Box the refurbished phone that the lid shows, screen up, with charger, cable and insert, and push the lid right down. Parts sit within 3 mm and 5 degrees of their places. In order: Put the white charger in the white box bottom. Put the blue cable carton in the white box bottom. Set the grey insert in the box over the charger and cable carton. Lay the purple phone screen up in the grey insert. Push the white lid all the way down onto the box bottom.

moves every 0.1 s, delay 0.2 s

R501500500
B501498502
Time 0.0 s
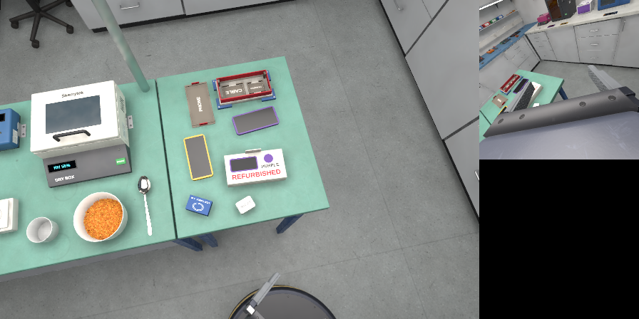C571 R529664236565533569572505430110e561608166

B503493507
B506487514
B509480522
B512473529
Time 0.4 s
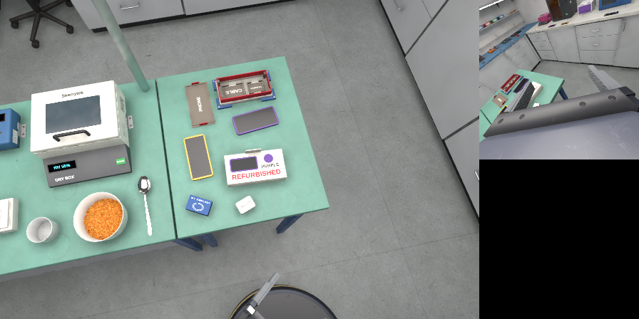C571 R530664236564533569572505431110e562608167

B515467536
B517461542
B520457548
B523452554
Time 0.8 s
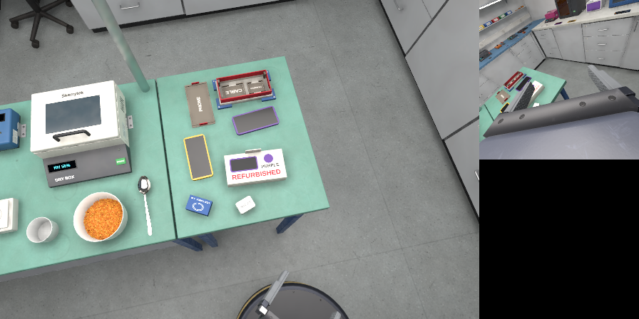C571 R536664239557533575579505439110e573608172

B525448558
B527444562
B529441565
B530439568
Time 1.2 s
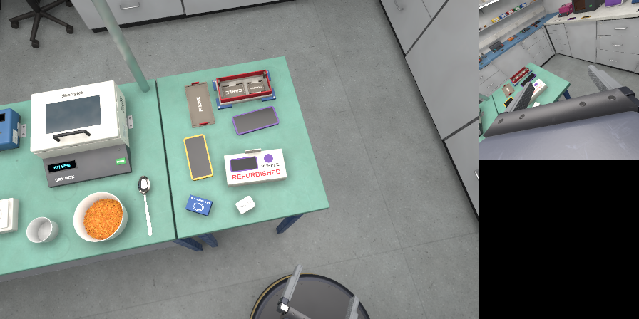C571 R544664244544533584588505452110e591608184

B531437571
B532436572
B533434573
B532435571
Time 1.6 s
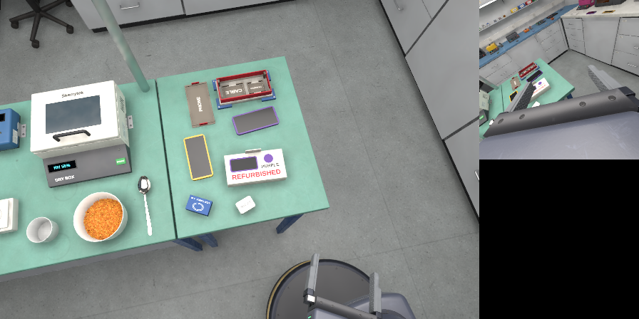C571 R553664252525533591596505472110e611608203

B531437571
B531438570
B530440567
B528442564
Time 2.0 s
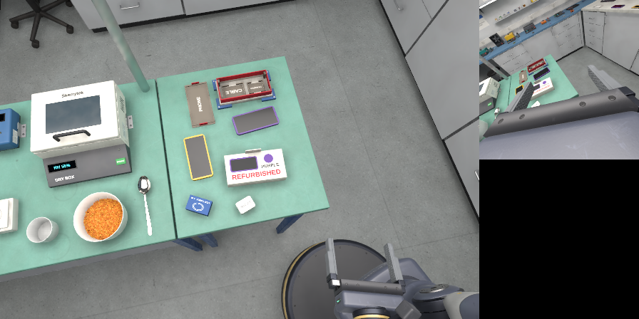C571 R561664264505533594600505493110e628608228

B526445561
B524449556
B522454551
B519460545
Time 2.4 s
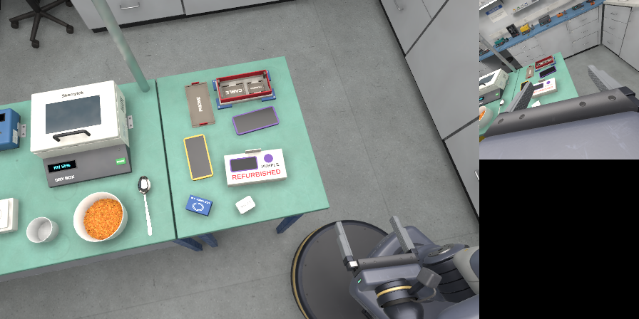C571 R566664274489533594599505510110e639608253

B516465540
B513471532
B511476526
B508483519
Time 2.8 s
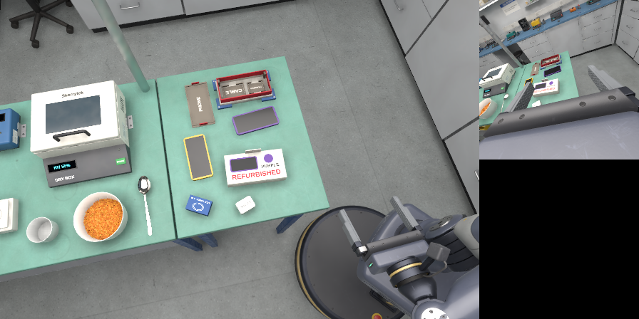C571 R568664283475533591597505525110e643608271

B504490511
B501496504
hold
hold
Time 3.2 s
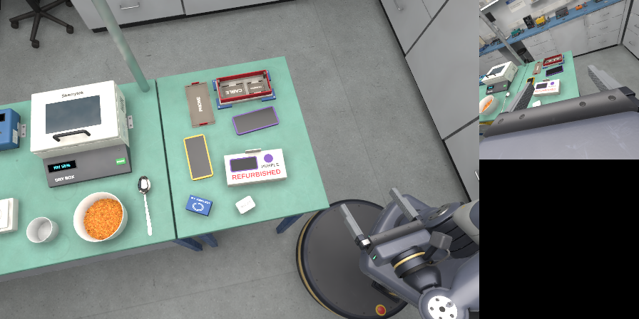C571 R568664286471533590595505529110e644608280

hold
R500500501
R497502501500497500500
R493505502500493500490
R488508503500489499500
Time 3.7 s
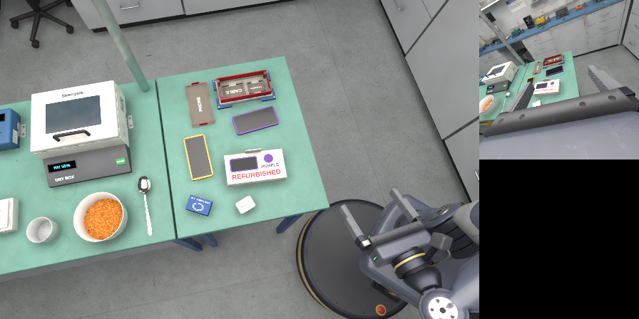C571 R568664285471533590595505530110e644608280

R483511504501486498481
R479515505501483497500
R475517505502481496491
R474519505502481495500
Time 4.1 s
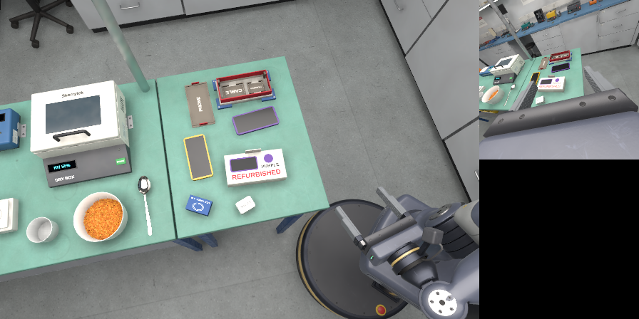C571 R564667286460533586591504541096e646609281

R473521505502481494492
R473522505502482493500
R472523505502482491493
R472523505501482491500
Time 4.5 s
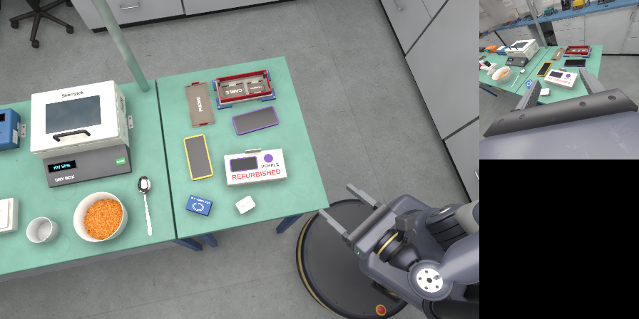C571 R552676288439534572575496566075e648609280

R472523505501482491494
R473524505500483490500
R473525505500483489496
R475525505499483490500
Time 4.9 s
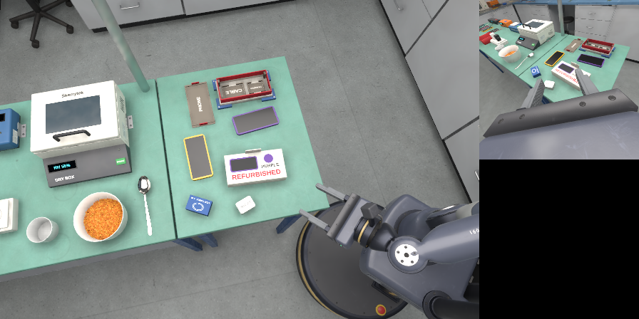C571 R539685290427541555554485583062e645608275

R475525505498483490500
R476524505497483490500
R477523504497483491500
R480521504497484492500
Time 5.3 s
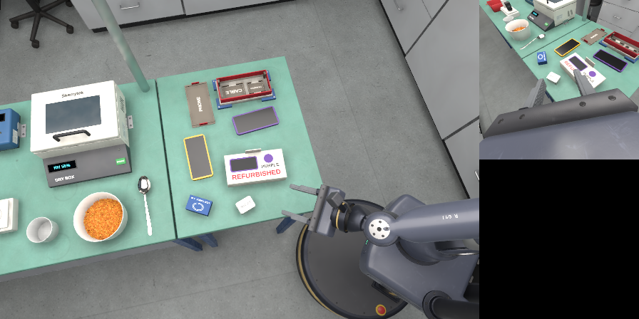C571 R528696292423553536529479593058e634608272

R482520503497485493500
R483519503496486494500
R482520502496485495500
R481520502495483495500
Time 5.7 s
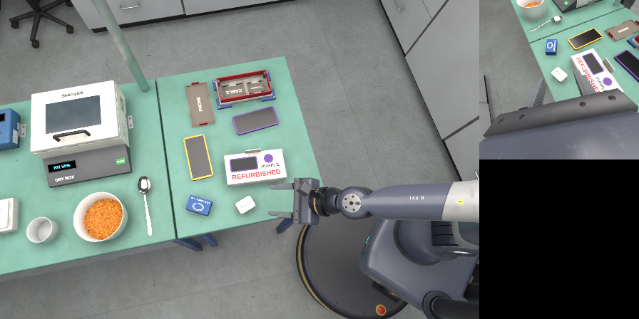C571 R518706294425564515503481598058e621609275

R481521502495482495500
R483523503495482496500
R484523502494482496500
R485522502494484496500
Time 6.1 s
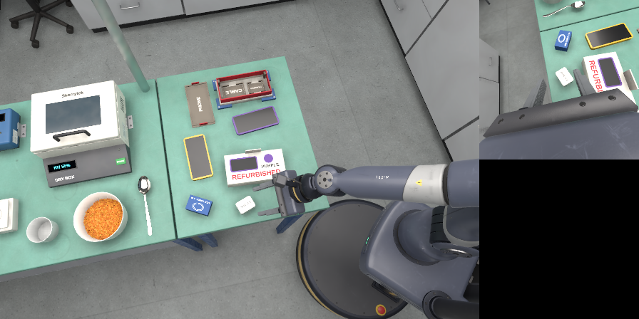C571 R511714294428570495481487597058e606613281

R488521502495486497500
R493517501497490498500
R497514501498494498500
R499507500
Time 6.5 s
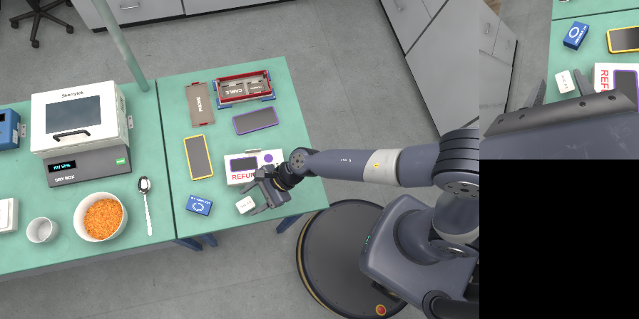C571 R503725295438573470454498589058e591621291

hold
hold
hold
hold
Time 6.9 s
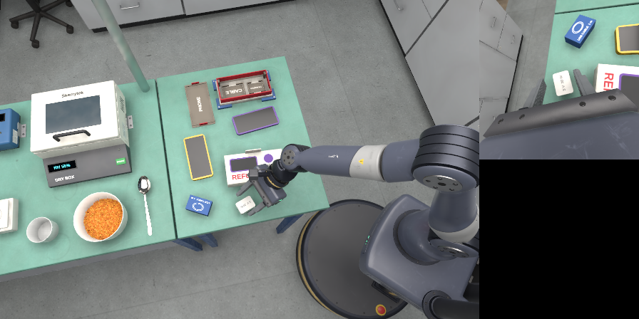C571 R501729295441573466450500586058e587624293

hold
R502499500
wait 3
R499504501500500501500
R498510501501500501500
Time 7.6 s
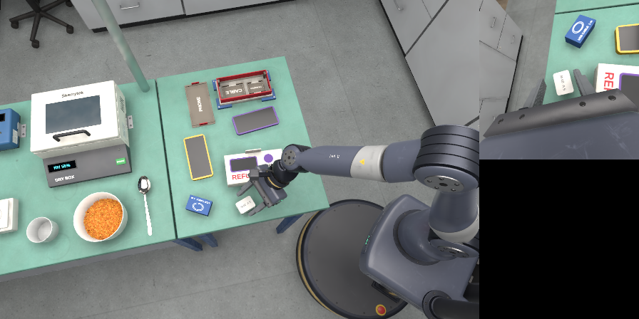C571 R502729295441573466450500586058e588623293

R499512501501500501500
R500510500
R501506500
hold
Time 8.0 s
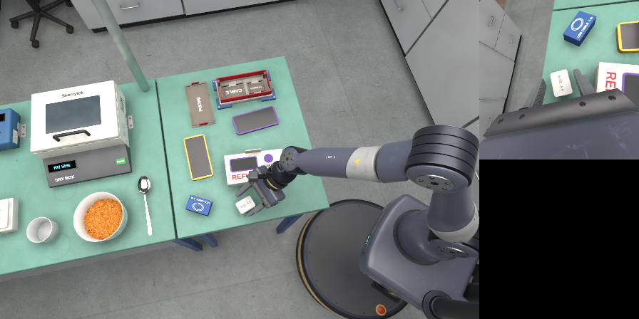C571 R501733296440573466450499586058e585625294

hold
hold
R501502500
R501505500
R501506500
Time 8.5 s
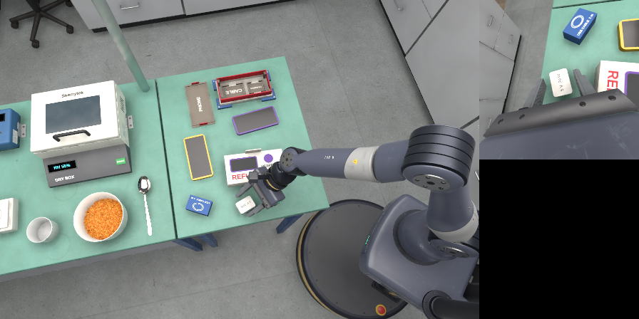C571 R501734296440573466450499586058e584626294

R501505500
hold
hold
hold
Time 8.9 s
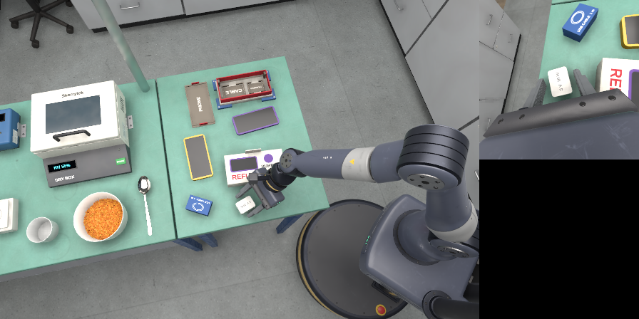C571 R501737296440573466450499586058e583627295

R501499500500500500496
hold
R501499500500500500496
hold
R501499500500500500496
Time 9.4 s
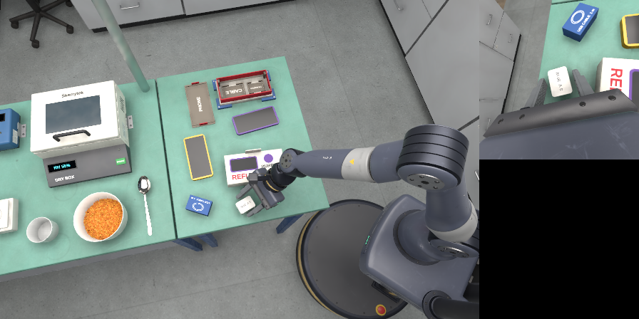C571 R501737296440573466450499586054e583627295

hold
R501499500500500501496
hold
R501500501500500500496
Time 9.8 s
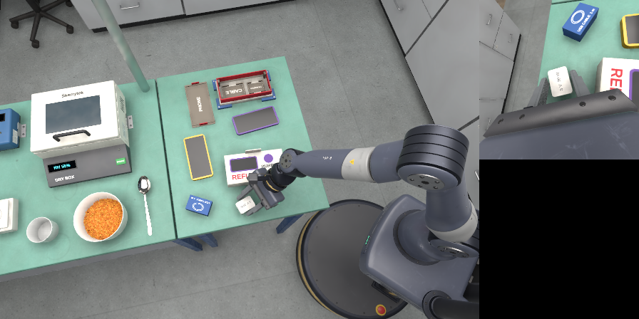C571 R501737296441573466450499586046e583627295

hold
R501500500500500500496
hold
R501499500500500500496
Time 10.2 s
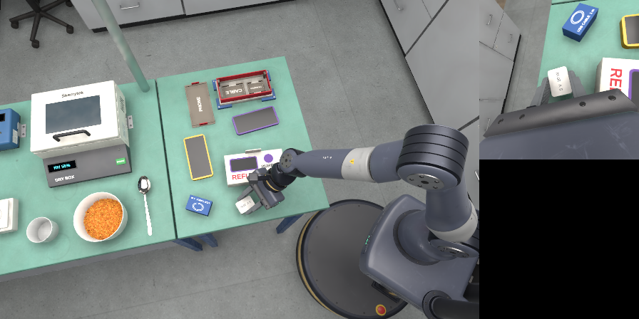C571 R501737296440573466450499586038e583627295

R501499500500500500505
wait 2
R501492500
R501484502
R502475508
R502469517500501500500
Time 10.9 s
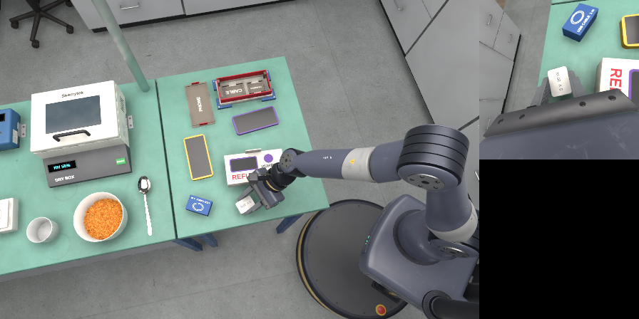C571 R501736296440573466450499586038e583627295

R504467530500503500500
R505470542500504500500
R506476549500504500500
R506482553500505500500
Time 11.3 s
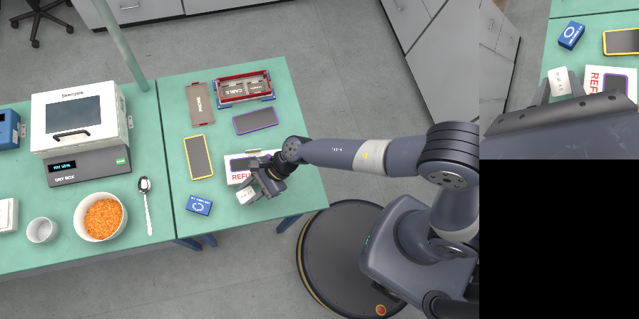C571 R502724303440573468451498587038e590622295

R506487554500505500500
R507490555500505500500
R507493555500505500500
R507495556500505500500
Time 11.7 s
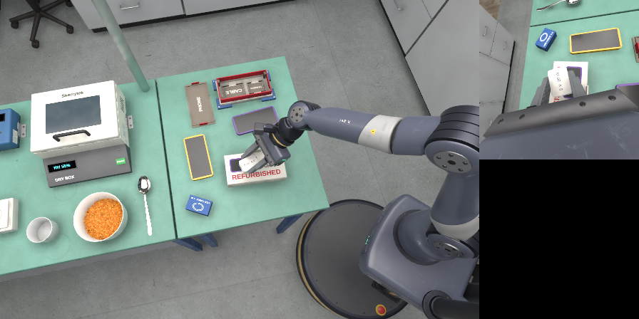C571 R504715325438573472457499591038e594623302

R506497556500505500500
R506499556500506500500
R507501555501506500500
R507502555501505501500
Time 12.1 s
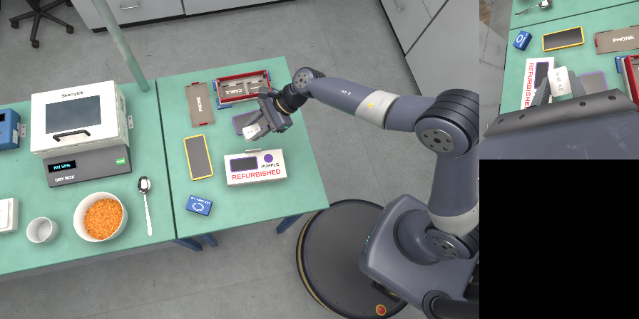C571 R506713350436573476464499593038e595627313

R507504555500505501500
R507507555500506500500
R507510555500506500500
R507512552501505500500
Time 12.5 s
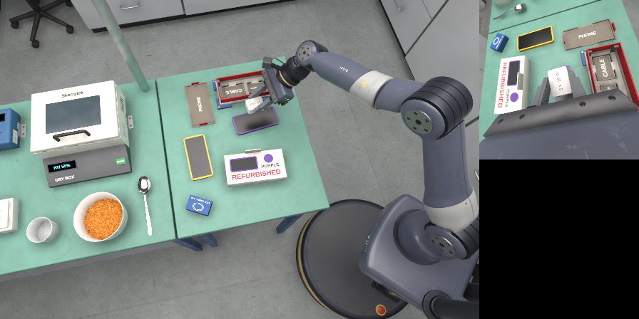C571 R509714374434573481471499596038e594636325

R506516546501504500500
R505519538500504500500
R503521523
R501520509501501501500
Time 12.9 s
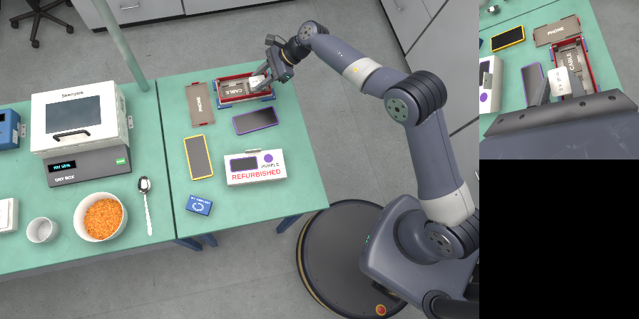C571 R511719394433573486478499598038e593650337

R501517501
R501515500
R501508500
hold
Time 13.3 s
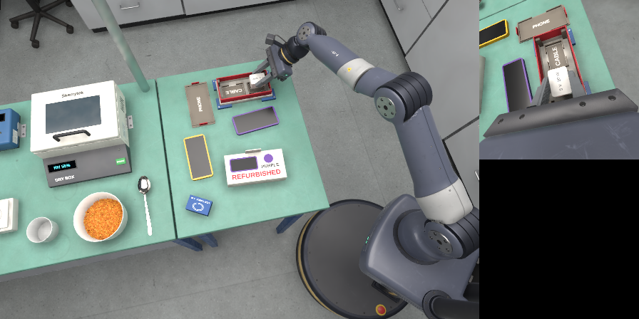C571 R512728403433573488481499598038e593658342

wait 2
R500499499
hold
R500499498
R500499498
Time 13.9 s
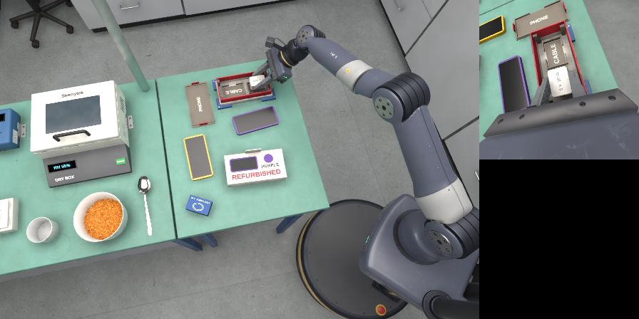C571 R512731403433573488481498598038e592659343

hold
hold
R499500499
R498501499
R498503499
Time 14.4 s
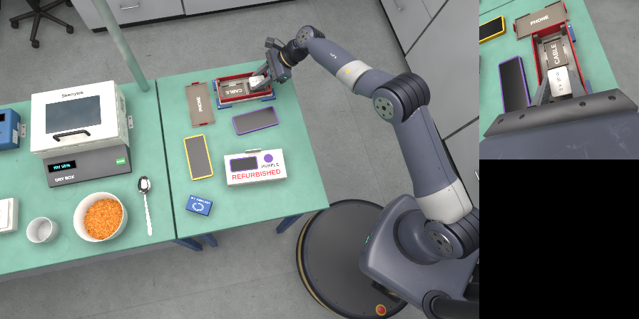C571 R512731403433573488481498598038e592659342

R500504499
R500504499
R501505499
R501505499
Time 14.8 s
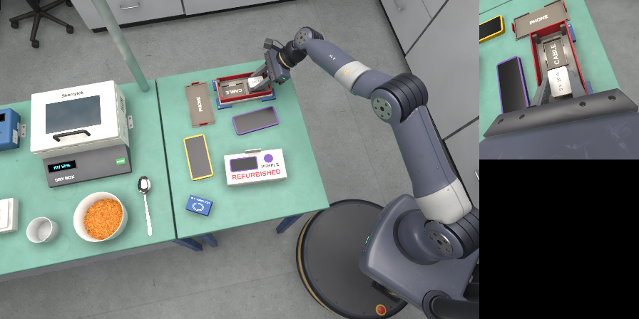C571 R511733403433573488481498598038e592660343

R501505499
hold
hold
hold
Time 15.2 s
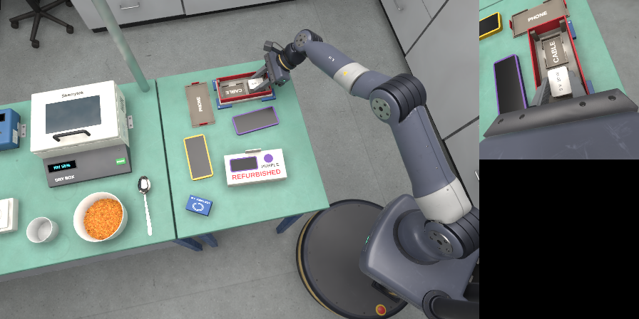C571 R511735403433573488481499598038e591661343

hold
hold
R501500499
hold
hold
R501500500500500500510
R501500500500500500508
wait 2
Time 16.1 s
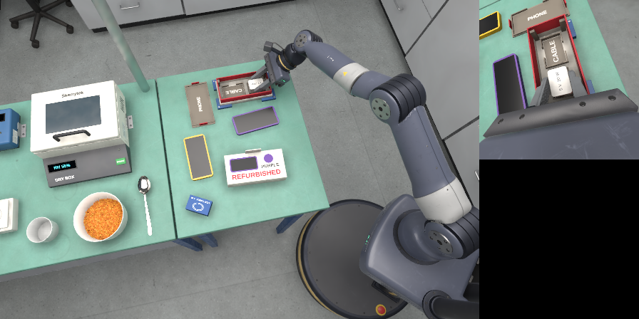C571 R511735403433573488481499598044e591661343

R501495499
R501487499
R500479498500500501500
R498474495500500502500
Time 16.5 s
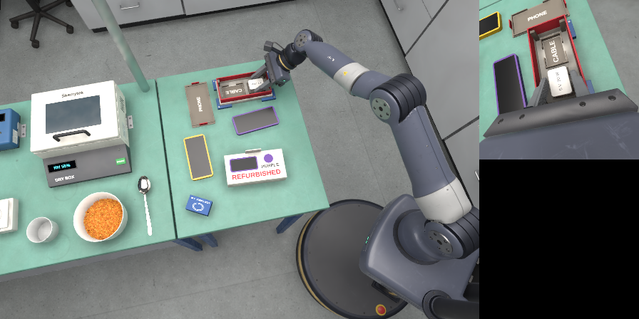C571 R511734403433573488481499598046e591661343

R493474484500502505506
R486475470498504510500
R480479458497505512505
R477484453497507512500
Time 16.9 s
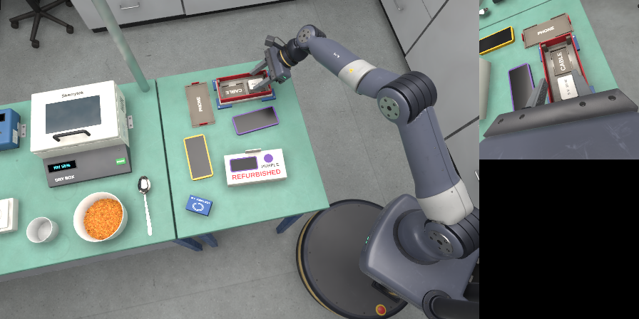C571 R509724398428569489483498598052e593654340

R477488450497508511503
R478491449497509510500
R478493451498509507503
R478494451500509505500
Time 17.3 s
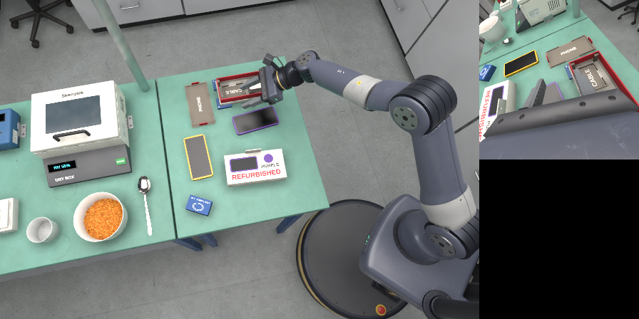C571 R499718378417555495494500600058e592641328

R478496450500509503503
R479498450500508501500
R479499449501508499500
R480500450501507498500
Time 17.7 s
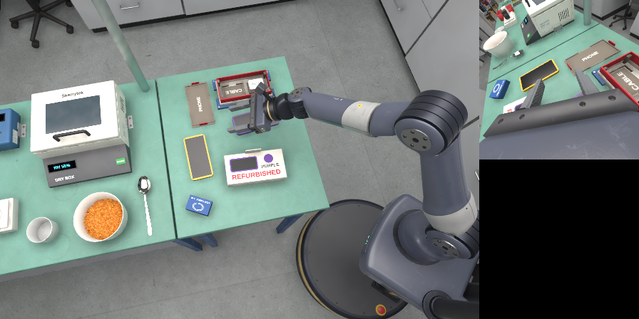C571 R490716356413550506508501600064e588632314

R480502450500506497500
R480503451500506496500
R480505449499505495500
R481507449498504494500
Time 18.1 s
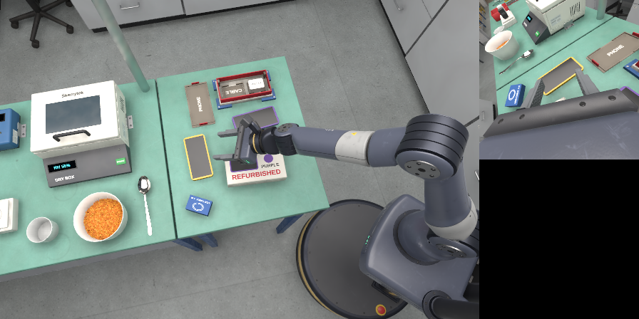C571 R481717335416553515518500598064e584628300

R484507457498503495500
R490505471499502496500
R493504480500502498500
R492505478499502497500
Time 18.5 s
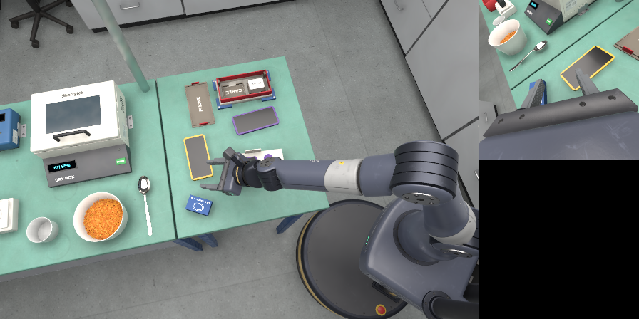C571 R473720315422560519524501597064e579629288

R489509471499503496500
R487515465499503495500
R489519468499503495500
R494521480499502496500
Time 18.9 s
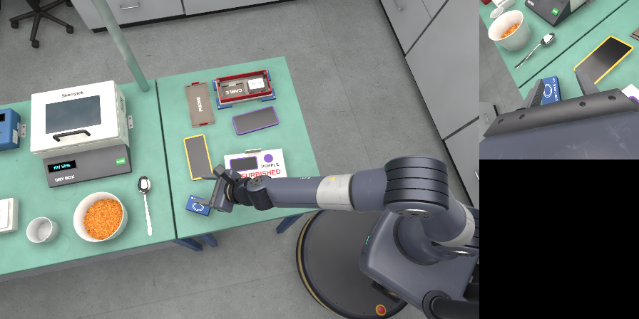C571 R468724304426564521527500596064e575631283

R499519492
R501515499499500499500
R502510500
hold
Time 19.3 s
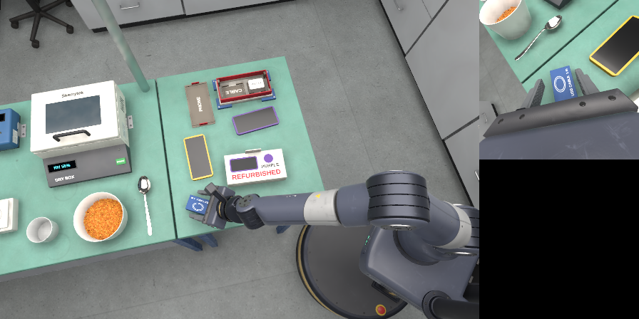C571 R465733296430567522530500595064e569636278

hold
hold
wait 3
R501498502
hold
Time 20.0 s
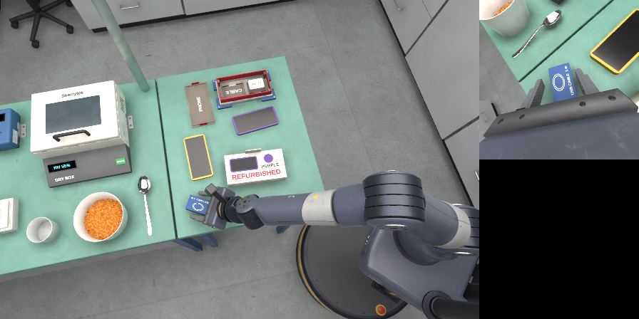C571 R465735296430568522530500596064e567637278

hold
hold
R502502501
R502505502501500500497
hold
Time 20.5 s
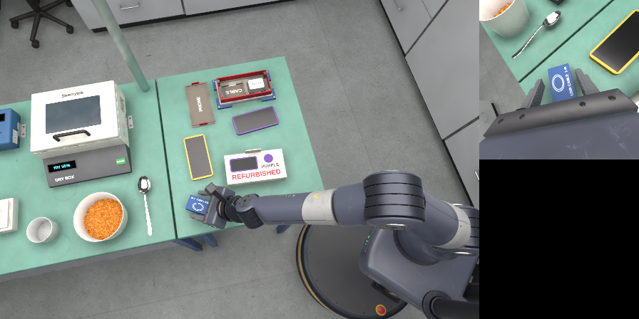C571 R465734297430568522530500595064e568637278

R501500500500500500497
R501499500
R501499500500500500497
hold
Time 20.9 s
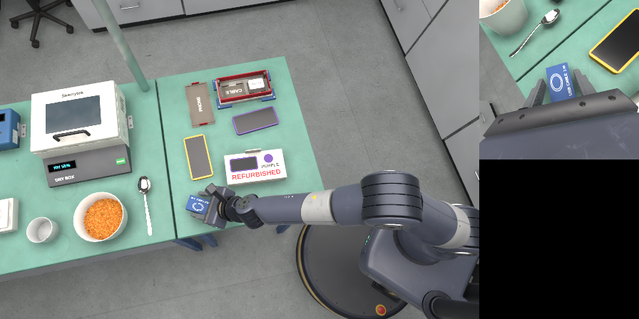C571 R465736297430568522530499595058e567638278

R502499500500500500497
hold
R501499501500500500497
hold
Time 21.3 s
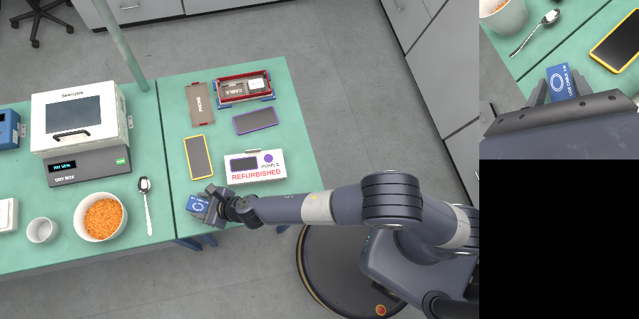C571 R465736297430568522530499595052e567638278

R501499501500500501497
hold
R502499500500500500497
hold
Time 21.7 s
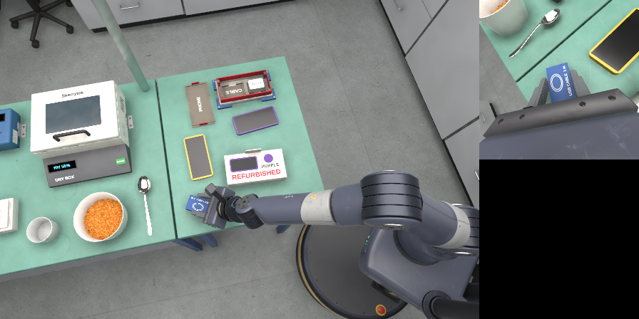C571 R465736297430568522530499595046e567638278

R501499500500500500497
hold
hold
R502499500500500500497
